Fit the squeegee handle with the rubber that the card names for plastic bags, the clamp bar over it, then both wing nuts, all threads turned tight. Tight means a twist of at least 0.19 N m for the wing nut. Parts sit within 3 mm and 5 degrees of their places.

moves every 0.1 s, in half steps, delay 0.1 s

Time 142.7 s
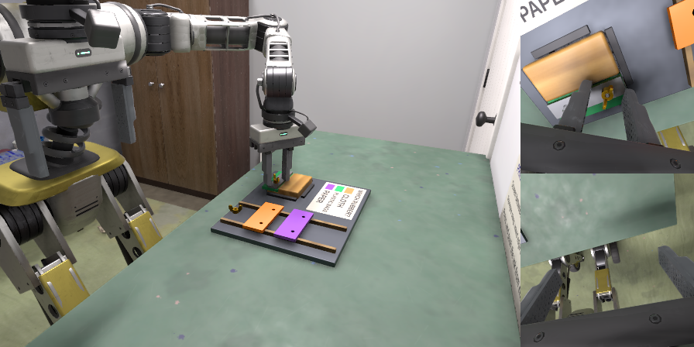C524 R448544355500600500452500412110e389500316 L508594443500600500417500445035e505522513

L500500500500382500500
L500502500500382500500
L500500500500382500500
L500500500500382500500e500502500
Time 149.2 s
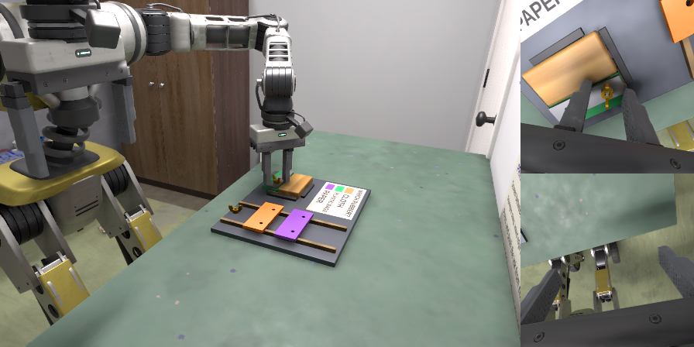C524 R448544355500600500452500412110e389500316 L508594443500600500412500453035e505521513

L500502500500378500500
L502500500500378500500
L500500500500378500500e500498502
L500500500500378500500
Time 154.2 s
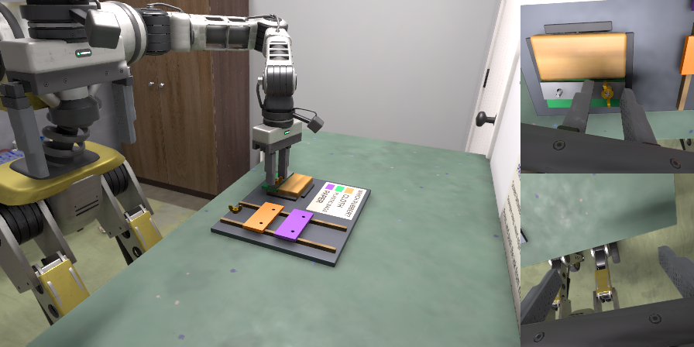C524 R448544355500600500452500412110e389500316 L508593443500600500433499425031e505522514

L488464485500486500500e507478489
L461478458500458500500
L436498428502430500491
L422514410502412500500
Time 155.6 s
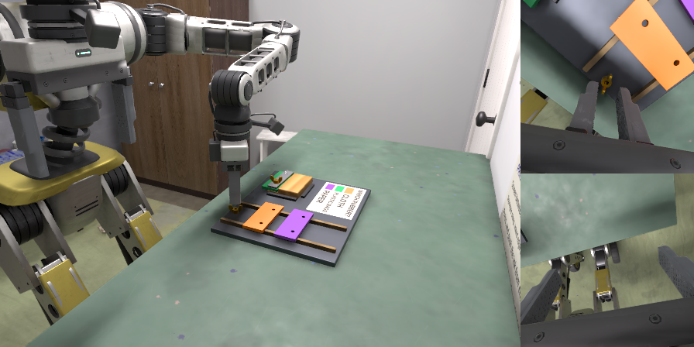C524 R448544355500600500452500412110e389500316 L486592418500600500511500401022e510524485

L502522502
L500528502
L500526500
L500520500
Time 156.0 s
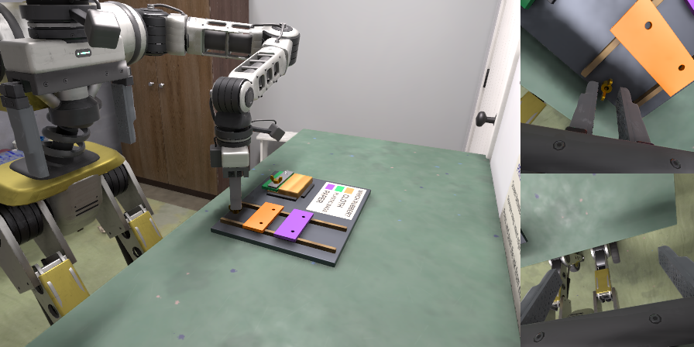C524 R448544355500600500452500412110e389500316 L487596419500600500511500401022e510526485

L500514500
hold
hold
L500500500500500500478
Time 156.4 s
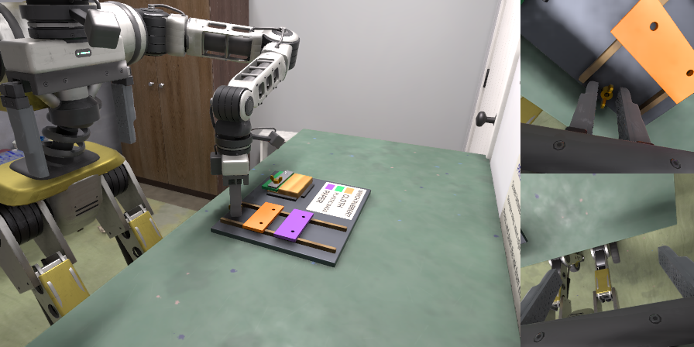C524 R448544355500600500452500412110e389500316 L487599419500600500511500401022e510528485

hold
hold
hold
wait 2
L500486500
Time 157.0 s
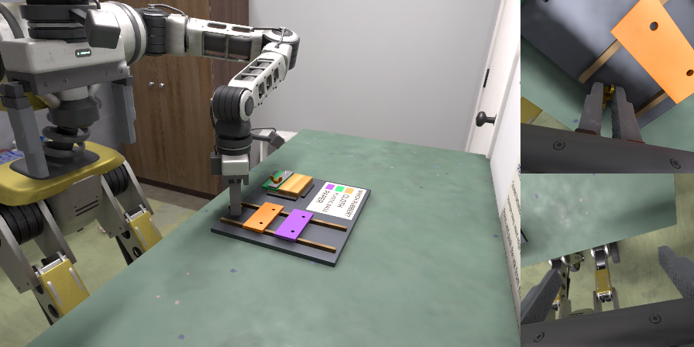C524 R448544355500600500452500412110e389500316 L487599419500600500511500401011e510528485

L500470500
L502450504500490500500
L507440509500474500500e501466514
L514456519500444500500e501474524
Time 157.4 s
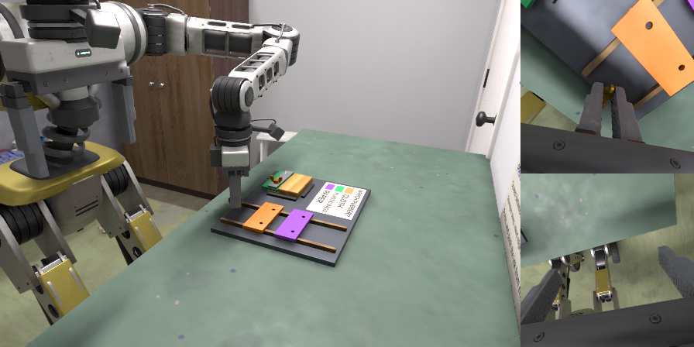C524 R448544355500600500452500412110e389500316 L487593419500600500513500401011e510525486

L521480528500418500500e500486538
L524496536500404500500
L526498535500400500500
L524500536500398500500
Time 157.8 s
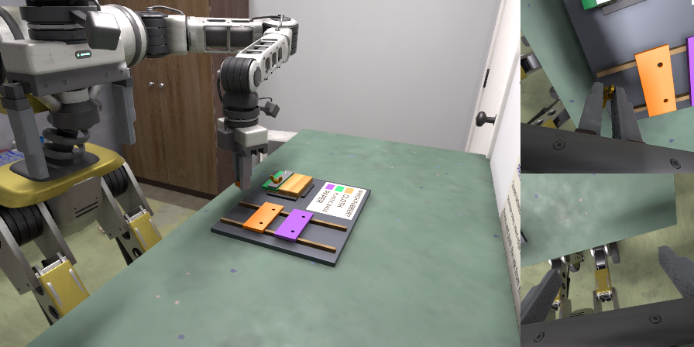C524 R448544355500600500452500413110e389501316 L491587424500600500562500421011e510522493

L524502536500396500500
L526500535500396500500
L526500535500398500500
L526500535502398500500e490494539
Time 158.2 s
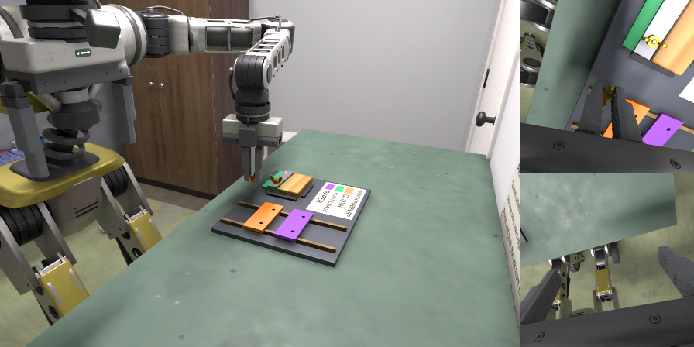C524 R448544355500600500452500412110e389501316 L496587432500600500599500485011e508523503

L524500536502396500500
L524500536500396500500
L524502536500396500500
L526500535500398500500
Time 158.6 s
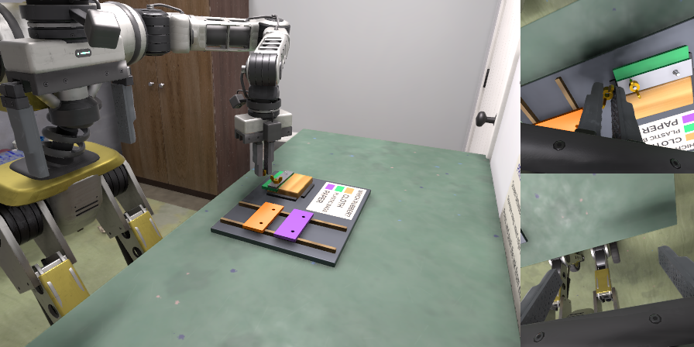C524 R448544355500600500452500412110e389500316 L501587440500600500582500557011e506523511

L526500535500398500500
L526500535500396500500
L526502533500396500500e485494530
L523506532502402500500
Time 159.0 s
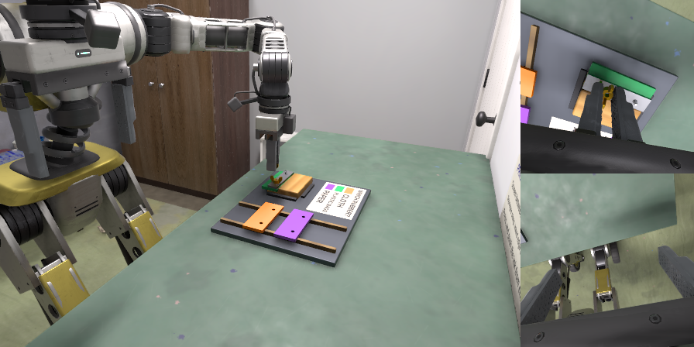C524 R448544355500600500452500412110e389500316 L507587447500600500520500598011e502524519

L521508530502412500500
L514508523500436500500
L509504513500464498500
L505502506500484498500
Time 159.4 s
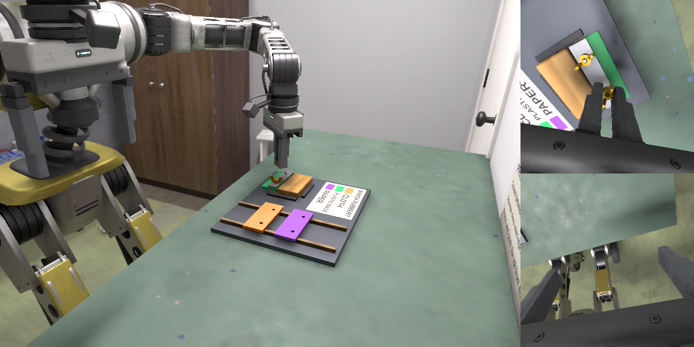C524 R448544355500600500452500412110e389500316 L511589453500600500459500591011e500523524

L500500500500496500500
hold
hold
L508502503
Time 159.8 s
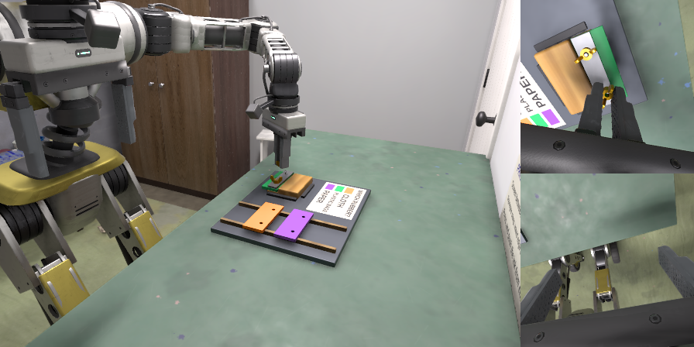C524 R448544355500600500452500412110e389500316 L511589454500600500453500588011e499523524

L515506508
L513508509
L509510505
L504508502
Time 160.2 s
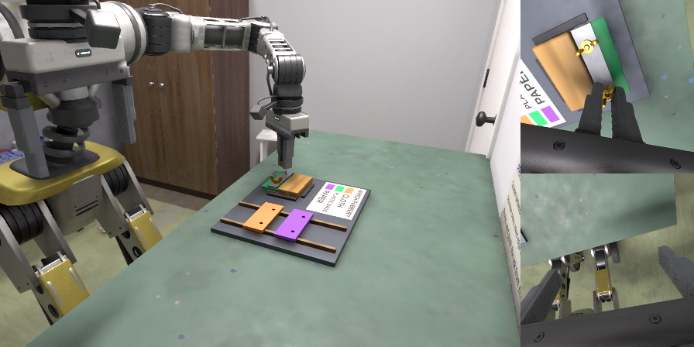C524 R448544355500600500452500412110e389500316 L513590455500600500453500588011e499524525

L502508500
L500508500
L500510500
L500512500
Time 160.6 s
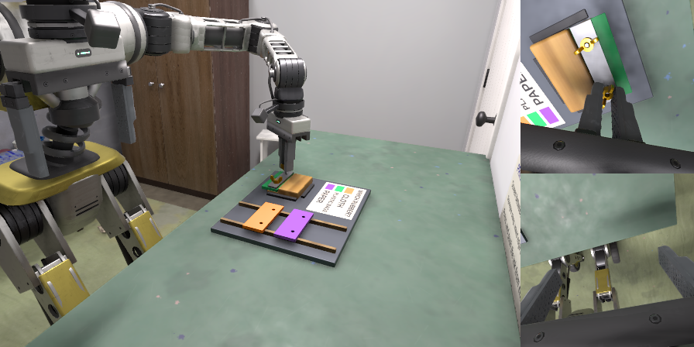C524 R448544355500600500452500412110e389500316 L514592455500600500453500588011e499524525

L500512500
L500508500
hold
hold
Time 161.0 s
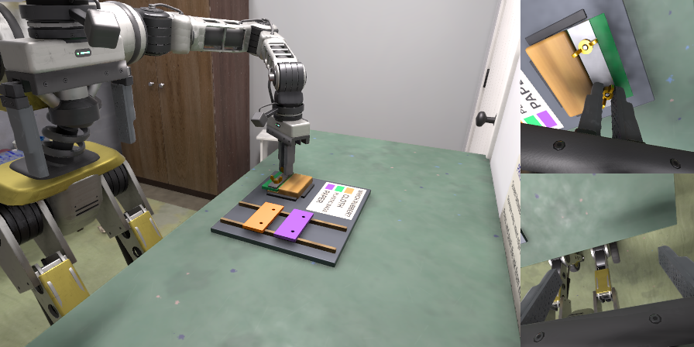C524 R448544355500600500452500412110e389500316 L514594455500600500453500588011e499525524

L500502500500548500500
L500502500500596500500
L500502500500618500500e502494498
L500502502500620500500
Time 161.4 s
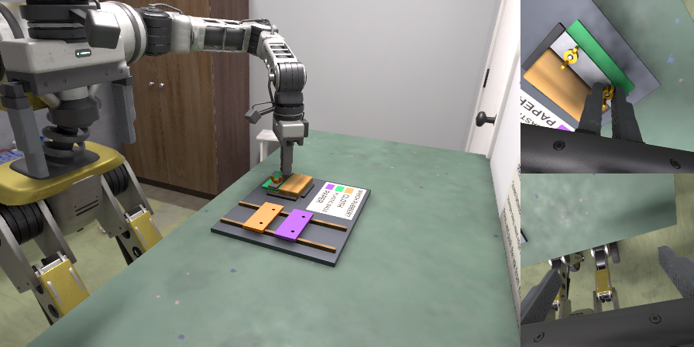C524 R448544355500600500452500412110e389500316 L514594455500600500495500600011e499525524

L500502502500620500500
L500502502500620500500
L500502500500620500500e502494498
L500502500500620500500
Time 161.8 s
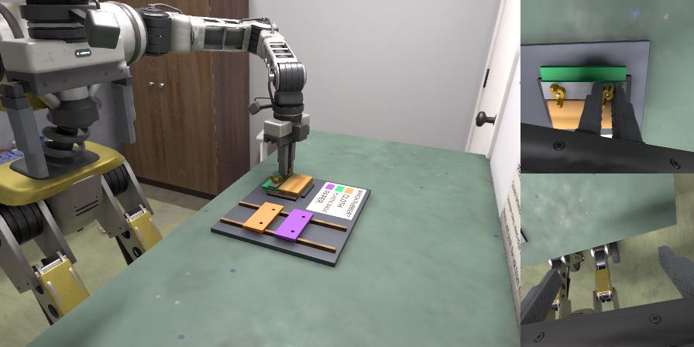C524 R448544355500600500452500413110e389500316 L514594455500600500573500568011e499524524

L500502500500618500500
L500502500500618500500
L500502500500620500500
L500502500500620500500e502492498
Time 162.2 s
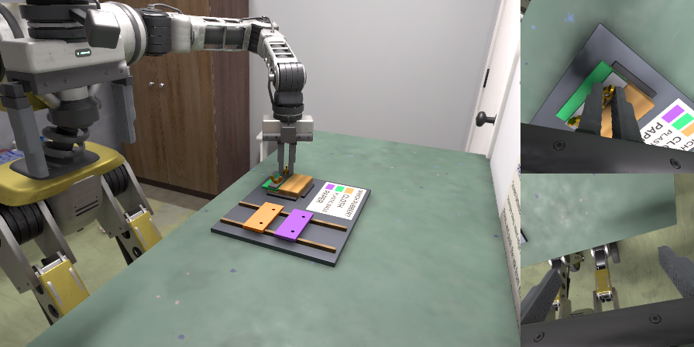C524 R448544355500600500452500412110e389500316 L514594455500600500599500488011e499523524

L500502500500618500500
L500502500500618500500
L500502500500620500500
L500502500500620500500
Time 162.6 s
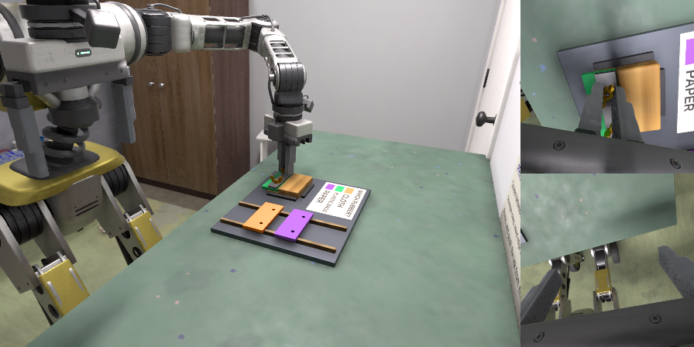C524 R448544355500600500452500412110e389500316 L514594455500600500555500416011e499522524

L500502500500618500500e502492498
L500502500500618500500
L500502500500620500500
L500502500500620500500
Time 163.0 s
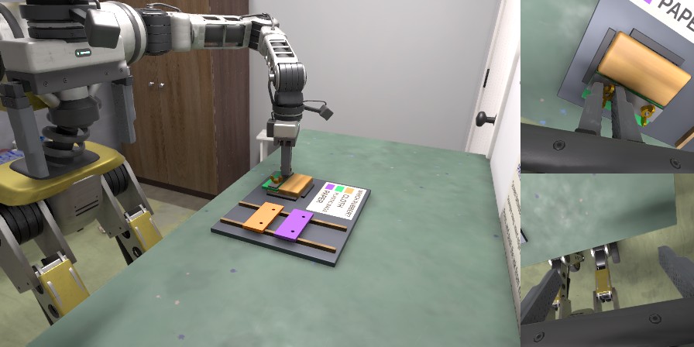C524 R448544355500600500452500412110e389500316 L514594455500600500472500404011e500521524

L500502500500618500500
L500502500500614500500
L500502500500588500500e502494498
L500502500500558500524e504486496
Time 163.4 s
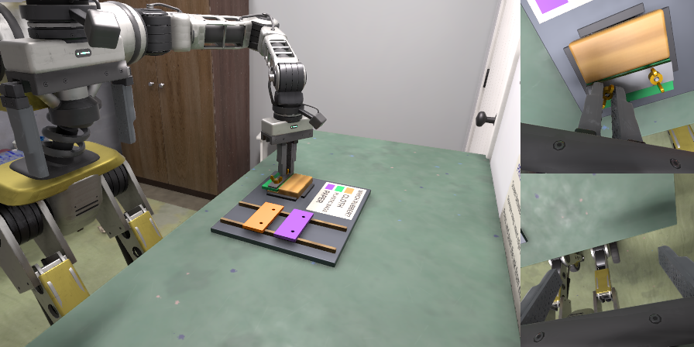C524 R448544355500600500452500412110e389500316 L514594455500600500410500456011e500522524

L500502500500530500500
hold
hold
L500500500500490500500
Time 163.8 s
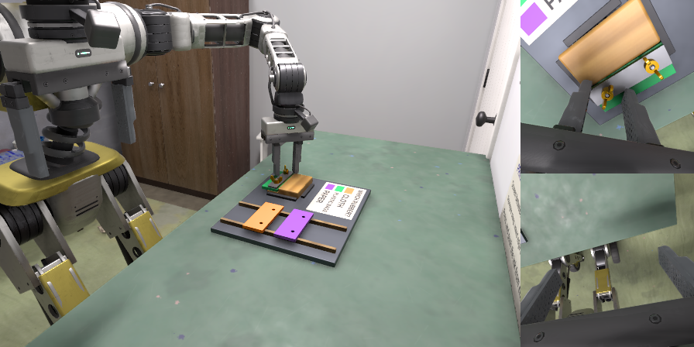C524 R448544355500600500452500413110e389500316 L514594455500600500403500474035e500520523

L500500500500452500500e502494498
L500500500500410500500
L500498500500388500500
L500500500500382500500
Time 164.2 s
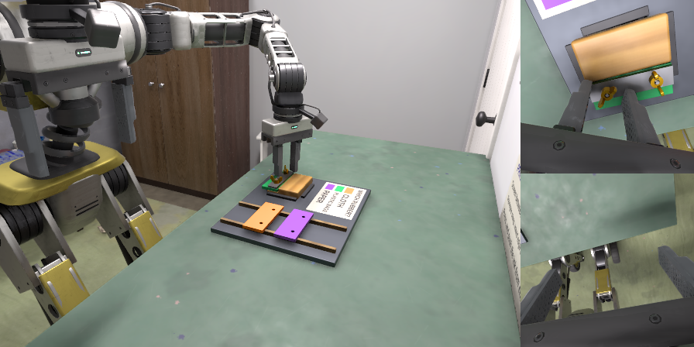C524 R448544355500600500452500412110e389500316 L514594455500600500423500436035e500519523

L500500500500382500500
L500500500500382500500e500498502
L502498502500382500500
L500498500500384500500
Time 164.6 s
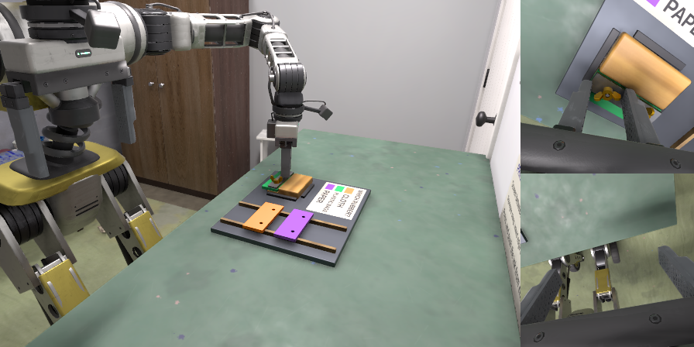C524 R448544355500600500452500413110e389500316 L514594455500600500499500400035e500520524

L500500500500384500500
L500500500500382500500
L500500500500382500500e500496502
L500500500500382500500
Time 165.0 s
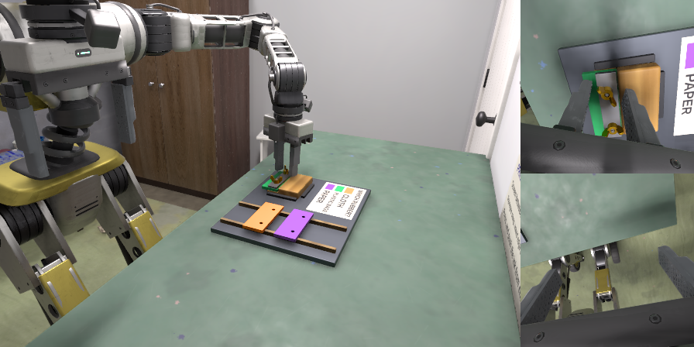C524 R448544355500600500452500412110e389500316 L514594455500600500575500434035e500521524

L500500500500384500500
L500500500500384500500
L500500500500382500500
L500500500500382500500
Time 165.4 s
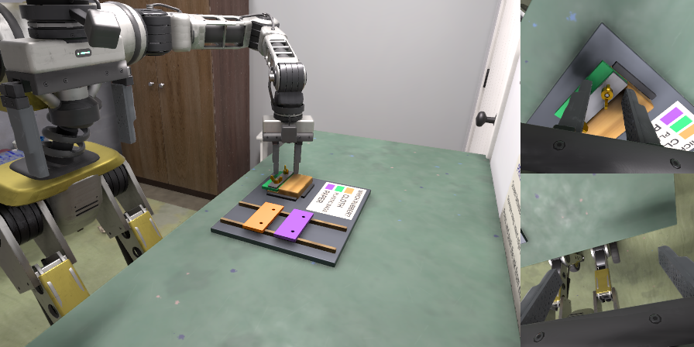C524 R448544355500600500452500412110e389500316 L514594455500600500599500513035e500521524

L500500500500382500500e500500500
L500500500500382500500
L500500500500384500500
L500500500500384500500
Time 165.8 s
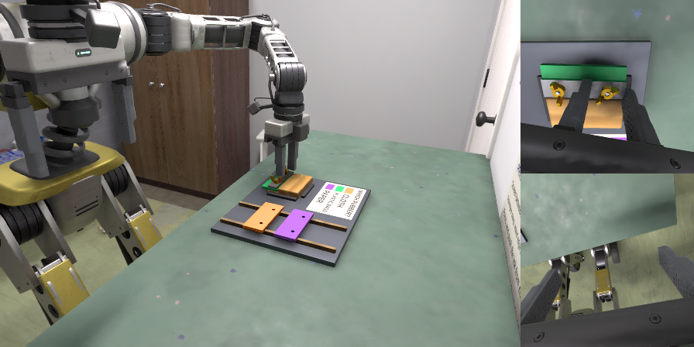C524 R448544355500600500452500412110e389500316 L514594455500600500555500584035e499522524

L500500500500382500500e502498496
L500500500500382500500
L500500500500382500500
L500500500500382500500
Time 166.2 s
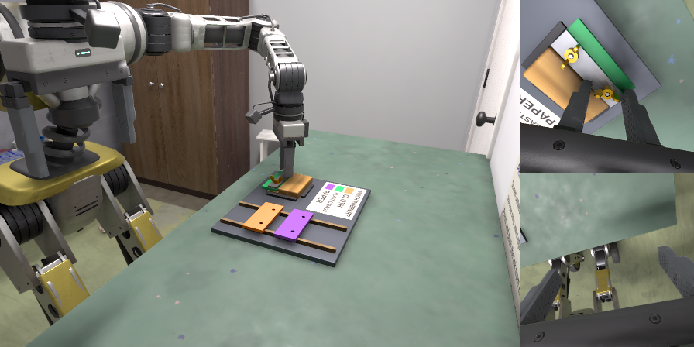C524 R448544355500600500452500412110e389500316 L514594455500600500473500596035e499522524

L500500500500384500500
L500500500500384500500e502500496
L500500500500382500500
L500498500500390500465
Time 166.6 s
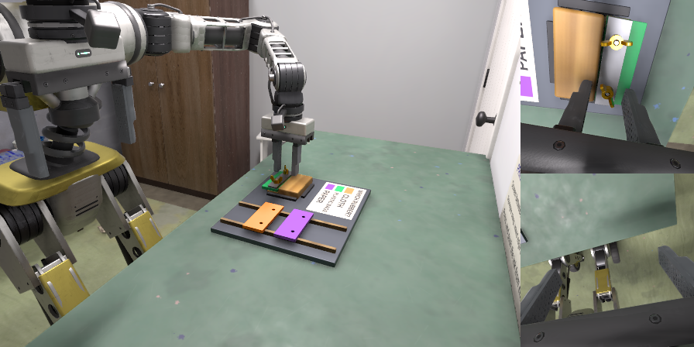C524 R448544355500600500452500412110e389500316 L514594455500600500409500542035e499523524

L500500500500430500500
hold
L500500500500496500500
hold
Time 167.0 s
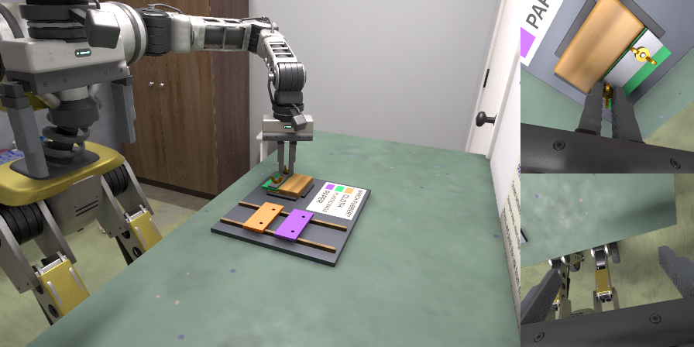C524 R448544355500600500452500413110e389500316 L514593455500600500400500502011e499524524

hold
L500500500500550500500
L500500500500600500500
L500502500500622500500e502492498
L500502500500622500500
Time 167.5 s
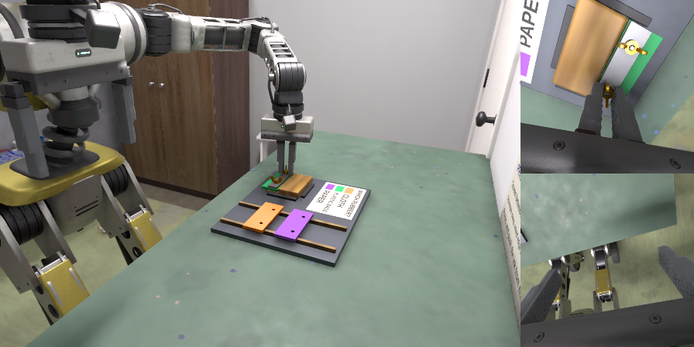C524 R448544355500600500452500412110e389500316 L514593455500600500407500536011e499524524

L500502500500622500500
L500502500500624500500
L500502500502624500500
L500502500502622500500e502492500
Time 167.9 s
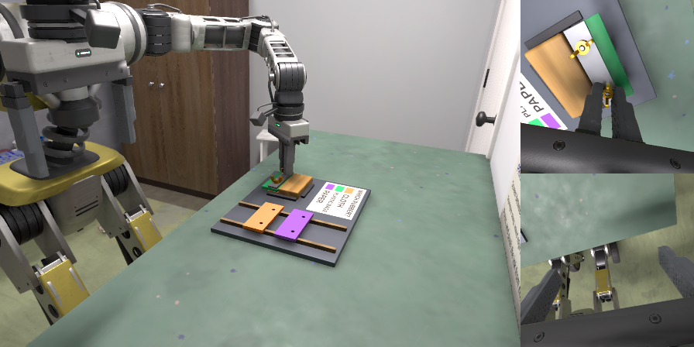C524 R448544355500600500452500412110e389500316 L514593455500600500470500595011e499523524

L500502500500622500500
L500502500500624500500
L500502502500624500500
L500502502500624500500
